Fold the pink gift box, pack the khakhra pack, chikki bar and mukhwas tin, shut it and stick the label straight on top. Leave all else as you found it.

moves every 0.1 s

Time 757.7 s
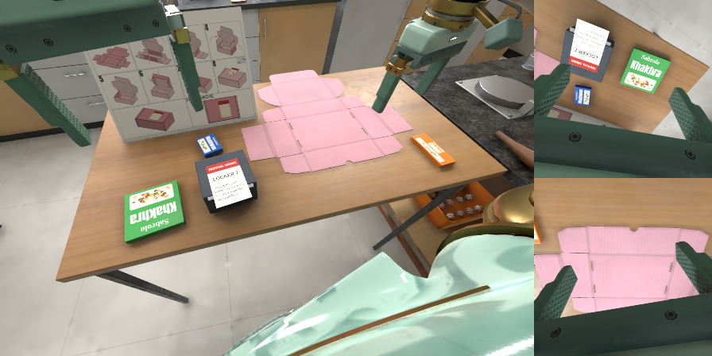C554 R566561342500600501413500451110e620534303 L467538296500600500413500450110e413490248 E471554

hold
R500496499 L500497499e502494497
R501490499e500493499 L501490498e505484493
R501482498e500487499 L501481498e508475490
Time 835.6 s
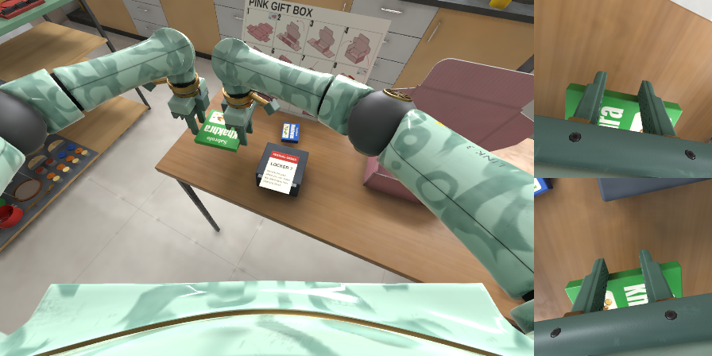C560 R486613348503600500476501403036e543557305 L451613356496600501524500597036e409553299 E500560

R517476492500489501500 L525477479499490498500
R523486490499485501500 L531486474500486498500
R525494490499484502500 L534494471500484498500
R525498489499483502500 L536498470499484498500
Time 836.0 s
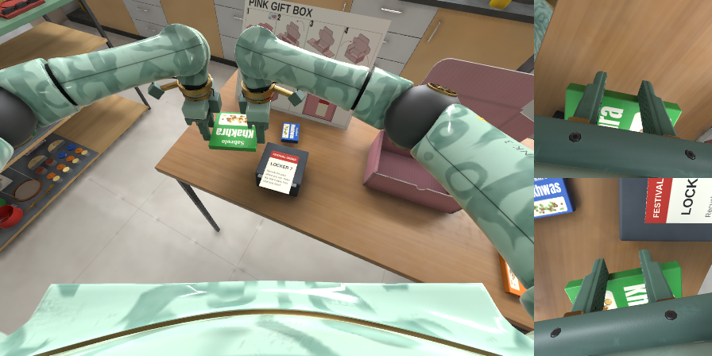C560 R499609345503600501497501400036e558556307 L463609346496600501502499600036e408549300 E500560

R525498488499483501500 L536498471499484498500
R524498488499483501500 L536497471500484498500
R522498488499483501500 L536497472500484498500
R517499489499486502500 L531498477500487498500
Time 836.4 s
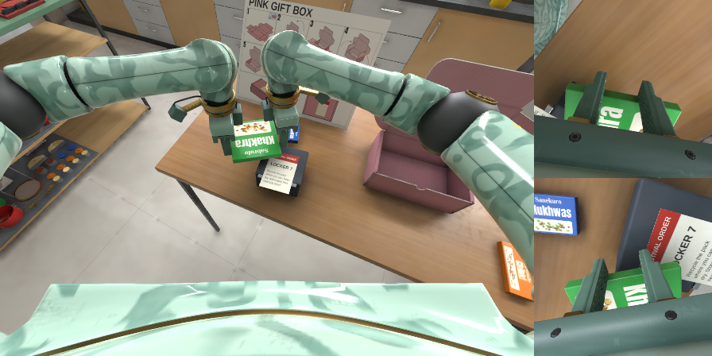C560 R510608342503600501518501402036e572558306 L474609335496600500481499598036e413547302 E500560

R510499491499490502500 L523498484500490498500
R502498493499494501500 L514498492
hold
hold
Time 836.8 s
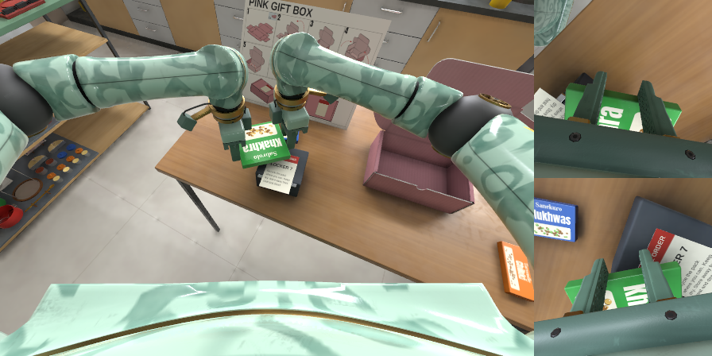C560 R514608341503600502527501404036e576559306 L480609331497600499473500596036e415546303 E500560

R494499496
hold
B500500499
B501499496
B501498493
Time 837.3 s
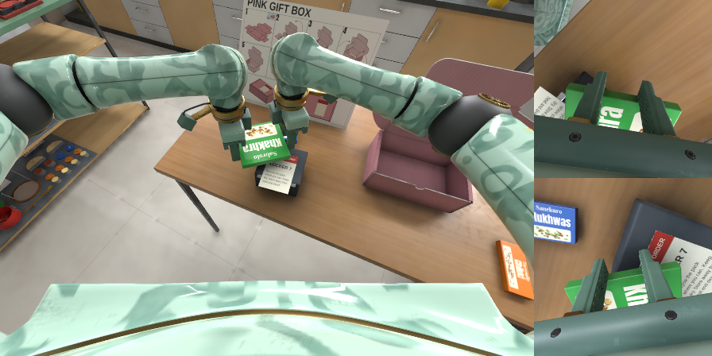C560 R514609341503600501527500404036e576559306 L480609331497600499473500596036e415546304 E500560

B501497491
B501497489
B502496488
B502496486
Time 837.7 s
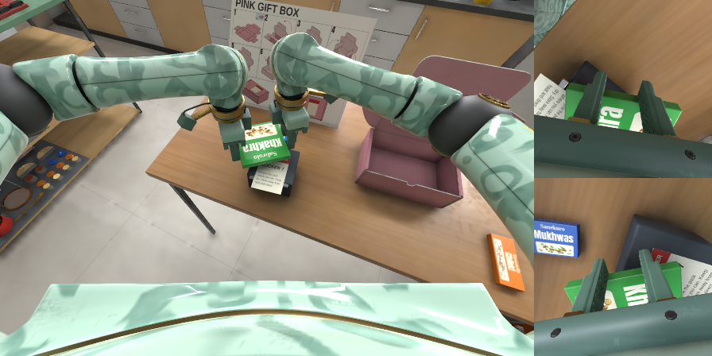C560 R514609341503600501527500404036e576559306 L480609331497600499473500596036e415546303 E500560

B502495484
B502495484
B502495484
B502496484
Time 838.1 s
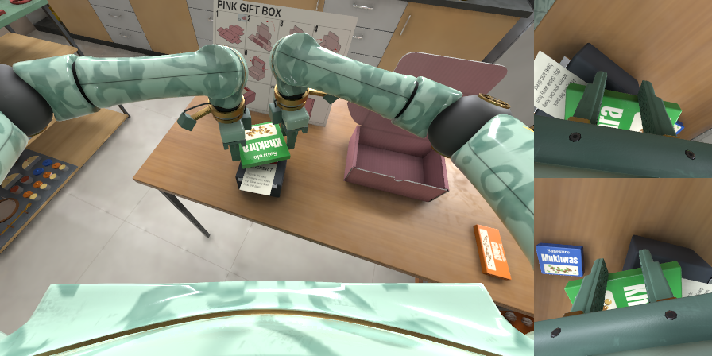C560 R514609341503600501527500404036e575559306 L479609331497600499473500596036e414546303 E500560

B502496484
B502496486
B502496487
B502496489
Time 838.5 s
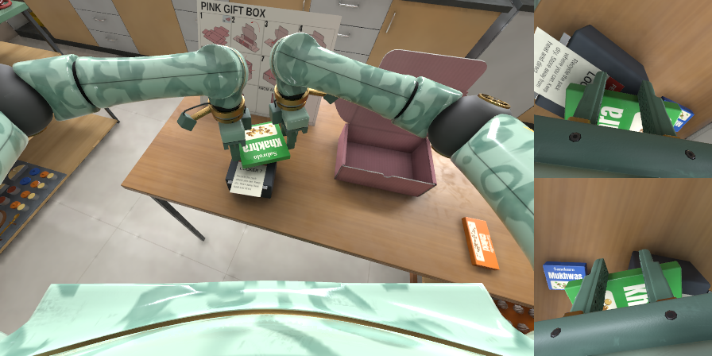C560 R514609341503600501527500404036e576559306 L479609331497600499473500596036e415546303 E500560

B501497491
B501498493
hold
B500500499
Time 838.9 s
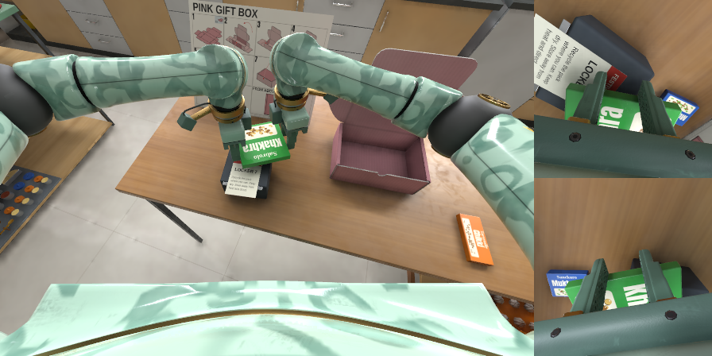C560 R514609341503600501527500404036e576559306 L479609331497600499473500596036e415546303 E500560

B500499498
B501499496
B501498493
L505498501 B501497490
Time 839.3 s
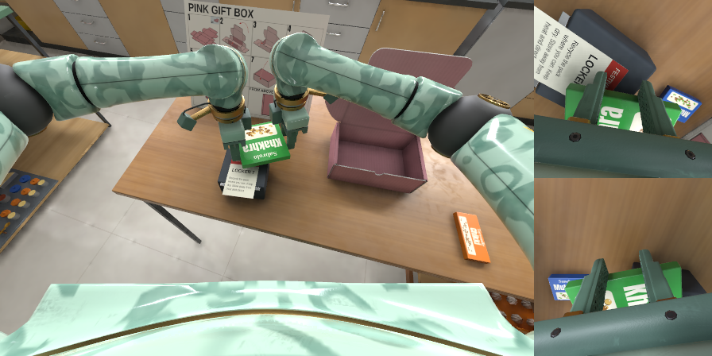C560 R514609341503600501527500404036e576559306 L480609331497600499473500596036e415546303 E500560

B501497489
B502496487
B502496485
B502495484
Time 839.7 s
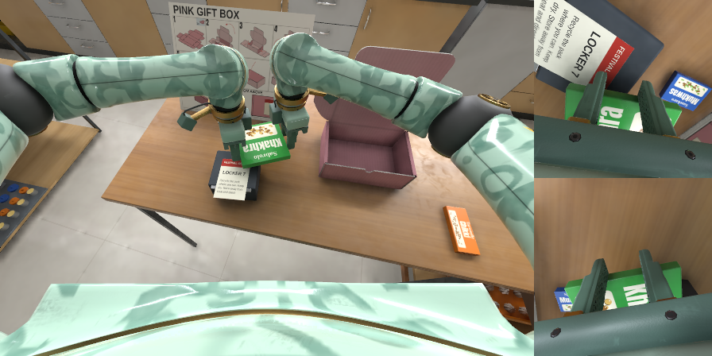C560 R514609341503600501527500404036e575559306 L480609331497600499473500596036e414546303 E500560

B502495484
B502495484
B502496484
B502496485
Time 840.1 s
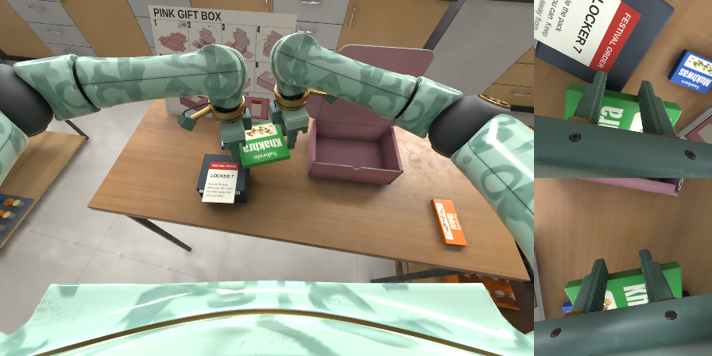C560 R514609341503600501527500404036e575559306 L480609331497600499473500596036e414546303 E500560

B502496487
B502496488
B502497490
B501498493
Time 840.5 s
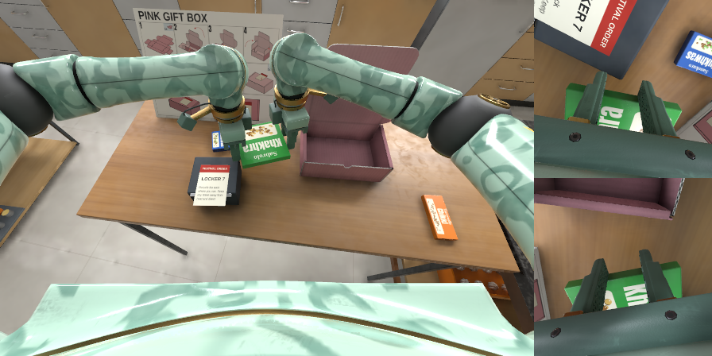C560 R514609341503600501527500404036e576559306 L479609331497600499473500596036e415546303 E500560

B500499495
hold
B500499499
B501499497
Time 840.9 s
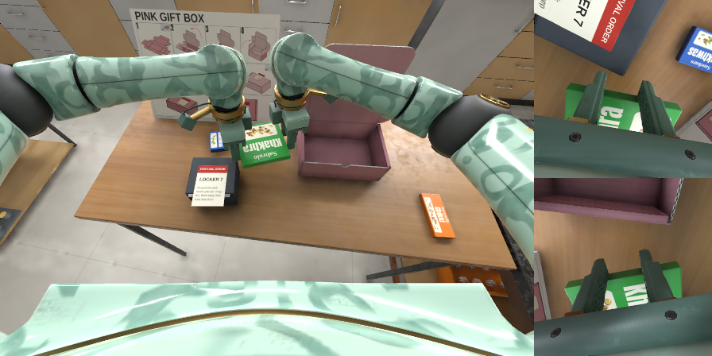C560 R514609341503600501527500404036e576559306 L480609331497600499473500596036e415546303 E500560

B501498494
B501497491
B501497489
B502497487
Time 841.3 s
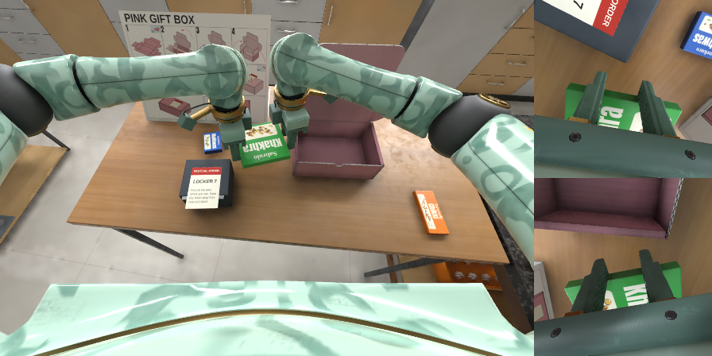C560 R514609341503600501527500404036e575559306 L480609331497600499473500596036e414546303 E500560

B502496486
B502495485
B502495484
B502495484
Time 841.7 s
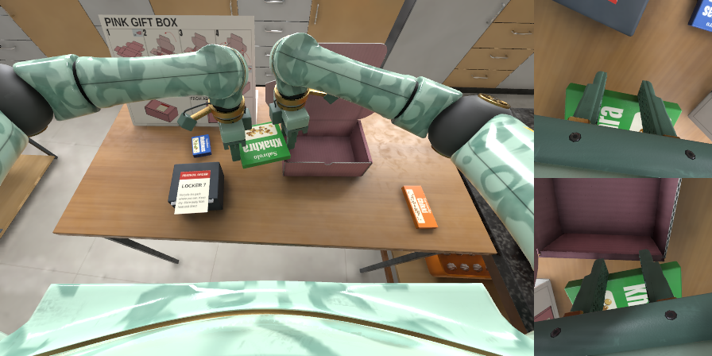C560 R514609341503600501527500404036e576559306 L480609331497600499473500596036e415546303 E500560

B502495484
B502496485
B502496486
B502496487
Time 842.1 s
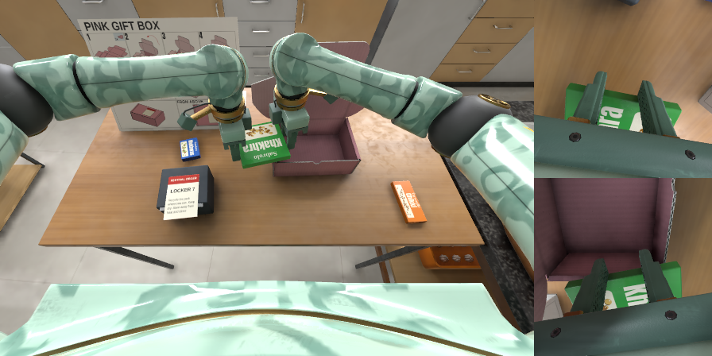C560 R514609341503600501527500404036e576559306 L480609331497600499473500596036e415546303 E500560

B502497489
B501498492
B501498495
B500499497
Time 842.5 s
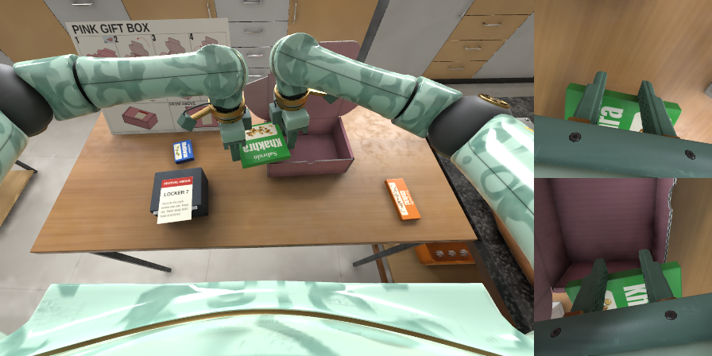C560 R514609341503600501527500404036e576559306 L480609331497600499473500596036e415546303 E500560

hold
B500499497
B501498495
B502498492
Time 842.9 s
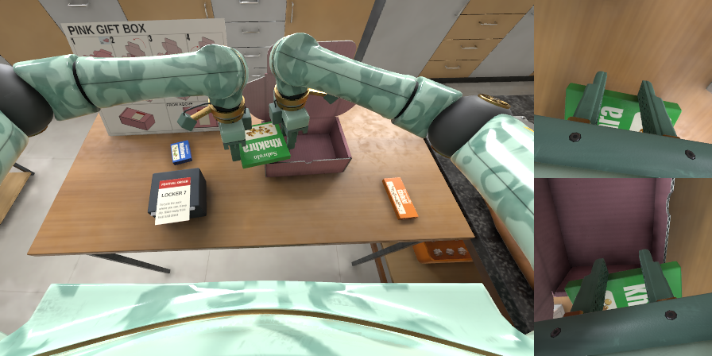C560 R514609341503600501527500404036e576559306 L480609331497600499473500596036e415546303 E500560

B502497490
B501496488
B501496486
B502496485
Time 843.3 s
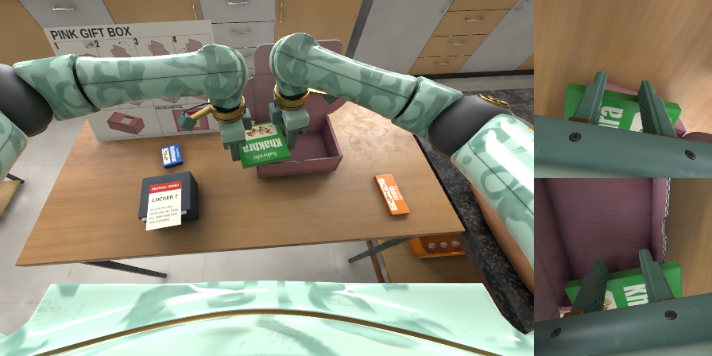C560 R514609341503600501527500404036e575559306 L480609331497600499473500596036e414546303 E500560

B503496484
B503495484
B502495484
B502495484
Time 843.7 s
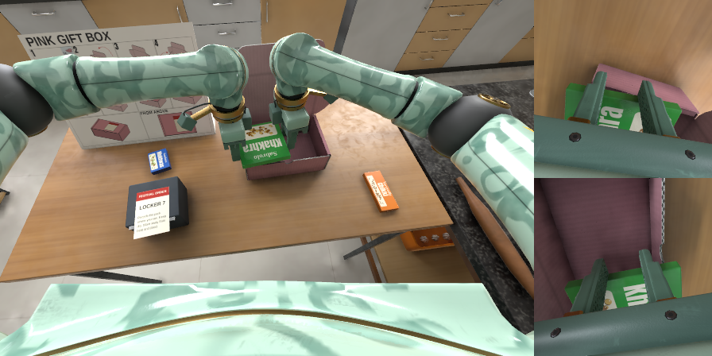C560 R514609341503600501527500404036e576559305 L480609331497600499473500596036e415546303 E500560

B502496485
B501496487
B501497489
B501498491
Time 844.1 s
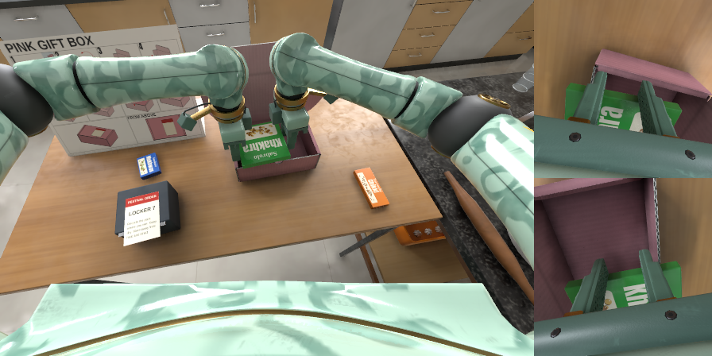C560 R514609341503600501527500404036e576559305 L480609331497600499473500596036e415546303 E500560

B501498494
B501499497
B501499498
B501499496
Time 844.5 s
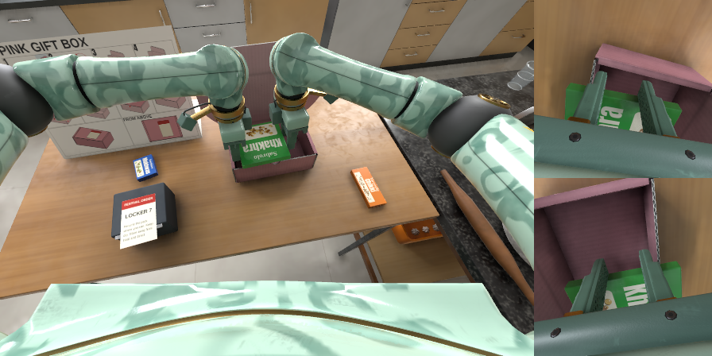C560 R514609341503600501527500404036e576559305 L480609331497600499473500596036e415546303 E500560

B501498491
B501496488
B501496488
B501497491
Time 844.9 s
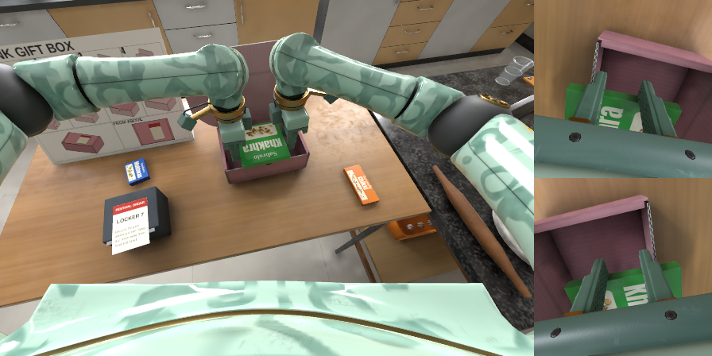C560 R514609341503600501527500404036e576559306 L479609331497600499473500596036e415546303 E500560

hold
hold
hold
hold
